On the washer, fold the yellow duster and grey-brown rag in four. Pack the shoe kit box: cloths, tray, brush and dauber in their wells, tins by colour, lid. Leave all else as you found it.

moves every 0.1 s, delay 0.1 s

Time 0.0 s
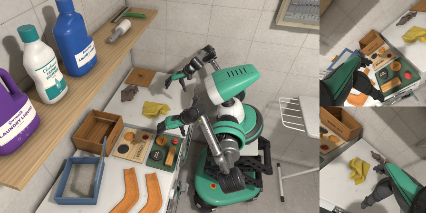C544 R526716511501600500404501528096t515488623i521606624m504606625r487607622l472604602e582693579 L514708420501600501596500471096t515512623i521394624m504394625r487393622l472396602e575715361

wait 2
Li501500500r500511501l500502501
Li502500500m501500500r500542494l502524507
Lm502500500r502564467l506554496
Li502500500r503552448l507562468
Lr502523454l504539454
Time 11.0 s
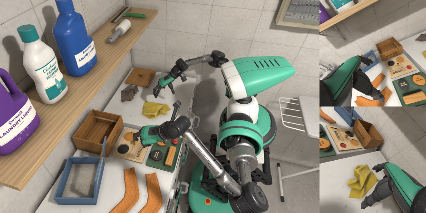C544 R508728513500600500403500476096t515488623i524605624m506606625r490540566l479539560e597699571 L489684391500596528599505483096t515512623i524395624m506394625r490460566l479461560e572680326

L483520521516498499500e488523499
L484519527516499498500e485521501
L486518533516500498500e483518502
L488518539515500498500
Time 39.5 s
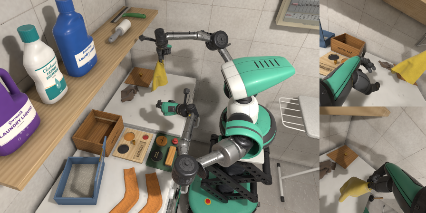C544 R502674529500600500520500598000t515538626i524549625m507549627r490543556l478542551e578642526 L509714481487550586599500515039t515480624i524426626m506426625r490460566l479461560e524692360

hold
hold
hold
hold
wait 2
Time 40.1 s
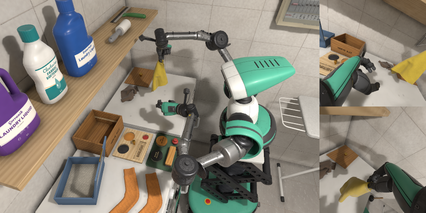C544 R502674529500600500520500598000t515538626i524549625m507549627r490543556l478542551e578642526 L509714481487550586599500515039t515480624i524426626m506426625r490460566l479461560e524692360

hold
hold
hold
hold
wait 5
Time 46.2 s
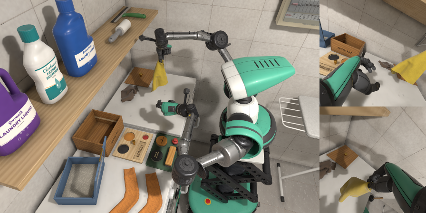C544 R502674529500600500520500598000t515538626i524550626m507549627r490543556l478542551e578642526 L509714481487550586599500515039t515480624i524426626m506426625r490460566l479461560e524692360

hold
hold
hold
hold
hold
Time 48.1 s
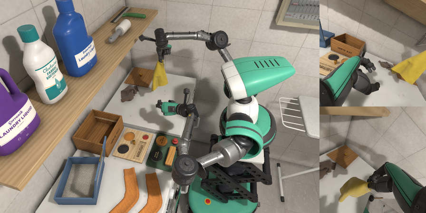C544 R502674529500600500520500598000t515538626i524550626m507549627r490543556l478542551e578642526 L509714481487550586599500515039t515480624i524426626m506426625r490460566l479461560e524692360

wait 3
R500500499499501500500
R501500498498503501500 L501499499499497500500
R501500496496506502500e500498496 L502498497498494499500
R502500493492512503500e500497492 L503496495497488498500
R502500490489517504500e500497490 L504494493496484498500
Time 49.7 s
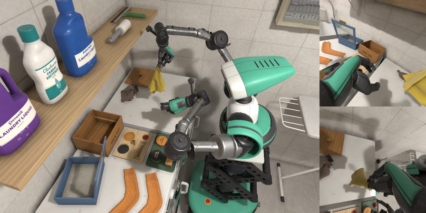C544 R502675515468591475571540558000t515538626i524550626m507549627r490543556l478542551e578642527 L510711474454561565582500558039t515480624i524426626m506426625r490460566l479461560e517683382

R499500489495514505500
R499500493496509503500
R500500497498504502500
hold
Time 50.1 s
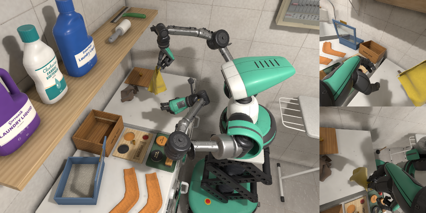C544 R501675511458588477577548541000t515538626i524550626m507549627r490543556l478542551e580642528 L510711474454561564582500558039t515480624i524426626m506426625r490460566l479461560e517683383

hold
hold
hold
hold
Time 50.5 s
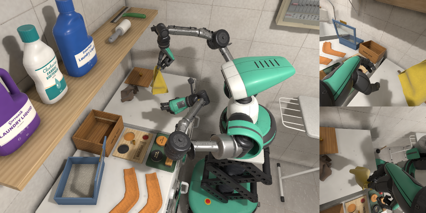C544 R501675511457587477577549541000t515538626i524550626m507549627r490543556l478542551e580642529 L510711474454561564582500558039t515480624i524426626m506426625r490460566l479461560e517683383

hold
hold
hold
hold
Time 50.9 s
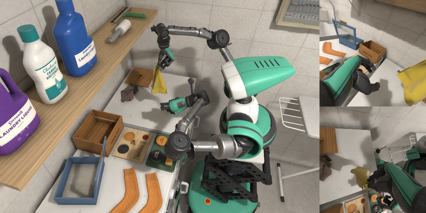C544 R501675511457587476577549541000t515538626i524550626m507549627r490543556l478542551e580642529 L510711474454561564582500558039t515480624i524426626m506426625r490460566l479461560e517683383

hold
hold
hold
hold
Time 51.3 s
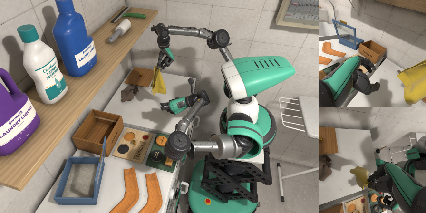C544 R501675511457587476577549541000t515538626i524550626m507549627r490543556l478542551e580642529 L510711474454561564582500558039t515480624i524426626m506426625r490460566l479461560e517683382

hold
hold
hold
hold
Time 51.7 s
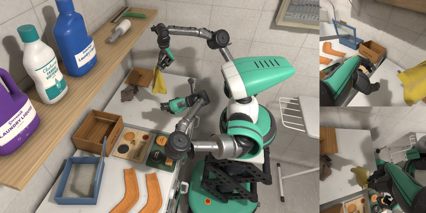C544 R501675511457587476577549541000t515538626i524550626m507549627r490543556l478542551e580642529 L510711474454561564582500558039t515480624i524426626m506426625r490460566l479461560e517683382

hold
hold
hold
hold
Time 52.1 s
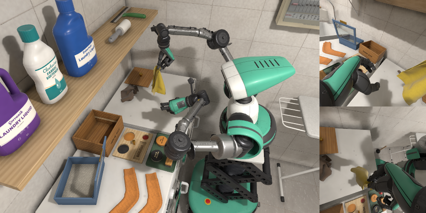C544 R501675511457587476577549541000t515538626i524550626m507549627r490543556l478542551e580642529 L510711474454561564582500558039t515480624i524426626m506426625r490460566l479461560e517683382

hold
hold
hold
hold
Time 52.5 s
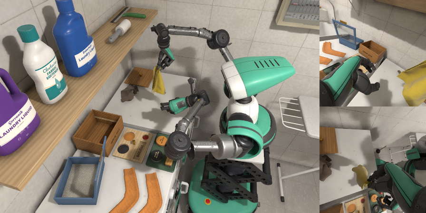C544 R501675511457587476577549541000t515538626i524550626m507549627r490543556l478542551e580642529 L510711474454561564582500558039t515480624i524426626m506426625r490460566l479461560e517683382

hold
hold
hold
hold
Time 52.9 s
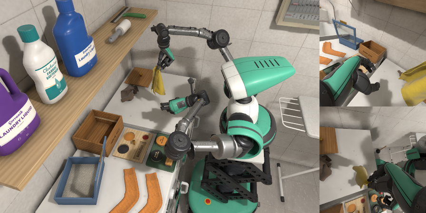C544 R501675511457587476577549541000t515538626i524550626m507549627r490543556l478542551e580642529 L510711474454561564582500558039t515480624i524426626m506426625r490460566l479461560e517683382

hold
hold
hold
hold
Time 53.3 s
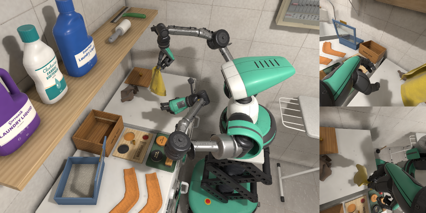C544 R501675511457587476577549541000t515538626i524550626m507549627r490543556l478542551e580642529 L510711474454561564582500558039t515480624i524426626m506426625r490460566l479461560e517683382

hold
hold
hold
hold
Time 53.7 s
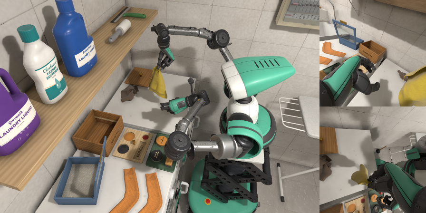C544 R501675511457587476577549541000t515538626i524550626m507549627r490543556l478542551e580642529 L510711474454561564582500558039t515480624i524426626m506426625r490460566l479461560e517683382

hold
hold
hold
hold
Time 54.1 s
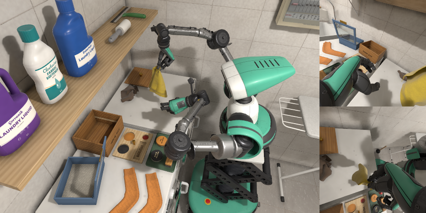C544 R501675511457587476577549541000t515538626i524550626m507549627r490543556l478542551e580642529 L510711474454561564582500558039t515480624i524426626m506426625r490460566l479461560e517683382

hold
hold
hold
hold
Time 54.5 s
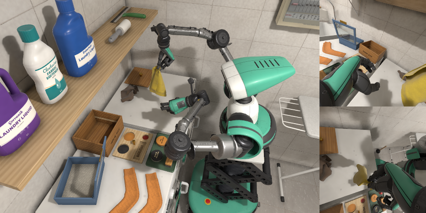C544 R501675511457587476577549541000t515538626i524550626m507549627r490543556l478542551e580642529 L510711474454561564582500558039t515480624i524426626m506426625r490460566l479461560e517683382

hold
hold
hold
hold
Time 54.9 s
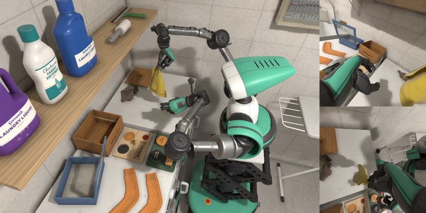C544 R501675511457587476577549541000t515538626i524550626m507549627r490543556l478542551e580642529 L510711474454561564582500558039t515480624i524426626m506426625r490460566l479461560e517683382

hold
hold
hold
hold
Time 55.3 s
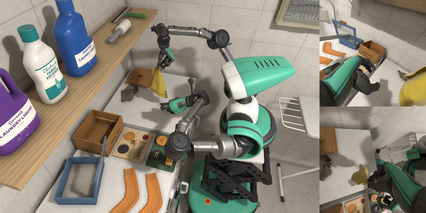C544 R501675511457587476577549541000t515538626i524550626m507549627r490543556l478542551e580642529 L510711474454561564582500558039t515480624i524426626m506426625r490460566l479461560e517683382

hold
hold
hold
hold
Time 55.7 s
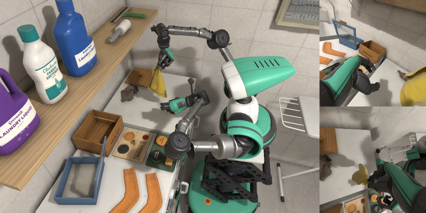C544 R501675511457587476577549541000t515538626i524550626m507549627r490543556l478542551e580642529 L510711474454561564582500558039t515480624i524426626m506426625r490460566l479461560e517683382

hold
hold
hold
hold
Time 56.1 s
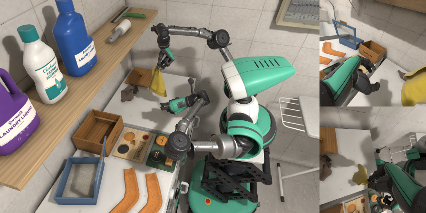C544 R501675511457587476577549541000t515538626i524550626m507549627r490543556l478542551e580642529 L510711474454561564582500558039t515480624i524426626m506426625r490460566l479461560e517683382

hold
hold
hold
hold
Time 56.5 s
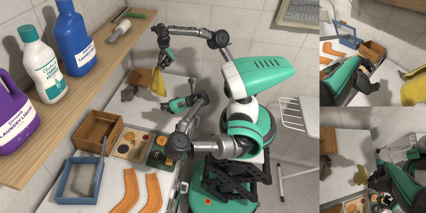C544 R501675511457587476577549541000t515538626i524550626m507549627r490543556l478542551e580642529 L510711474454561564582500558039t515480624i524426626m506426625r490460566l479461560e517683382

L497501505501500500500t500497500i500503500m500503500
L492502512502500501500t500495500i500505500m500505500
L485504523503500502500i500505500
L480505531503500503500t500496500i500505500m500505500e497501522
L477507536504500503500t500496499m500502499
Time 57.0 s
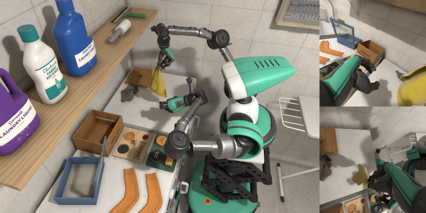C544 R501675511457587477577549541000t515538626i524550626m507549627r490543556l478542551e580642529 L507711479453559566582500558031t515476624i524430626m506430625r490460566l479461560e517684386

L478506535504500503500t501485496i499508498m500507497r500500498l500500498
L482505527504500503500t500499500i500501500m500501500r499500500l501500500
L488503518t500492498i499505498m500505499r500500499l500500499
L494501508502500501500t499507502i501497501m500498502r500500501l500500501
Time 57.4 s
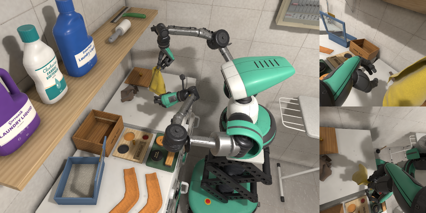C544 R501676512457587476577549541000t515538626i524550626m507549627r490543556l478542551e580642529 L499714492451554568581500558015t516466622i523436624m506436623r490460565l479461558e516686395

L499500503
hold
hold
hold
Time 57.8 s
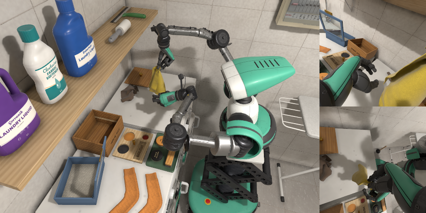C544 R501675511457587476577549541000t515538626i524550626m507549627r490543556l478542551e580642529 L497714494451553569581500558023t515472624i524434625m506434625r490460566l478461559e516686397

hold
hold
hold
hold
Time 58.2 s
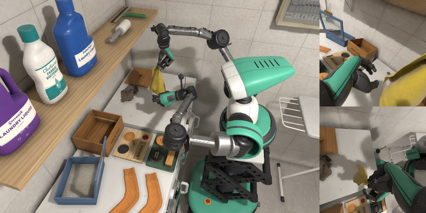C544 R501675511457587476577549541000t515538626i524550626m507549627r490543556l478542551e580642529 L497714494451553569581500558024t515473624i524434625m506434625r490460566l478461559e516686397

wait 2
L499500506
L497501513e501497512
L496502520
L495502522
